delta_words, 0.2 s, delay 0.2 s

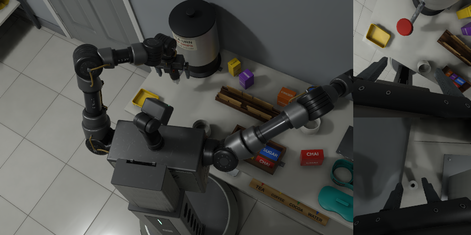R 569 1729 838, 52 85 -12, -23 0 -97, 44. L -273 1504 985, 0 100 0, 98 0 -20, 110. Base. Camera 2540, -15 88 45, 99 17 0

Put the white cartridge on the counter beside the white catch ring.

R right 2 down 10 away 1 tipaway 0 L right 0
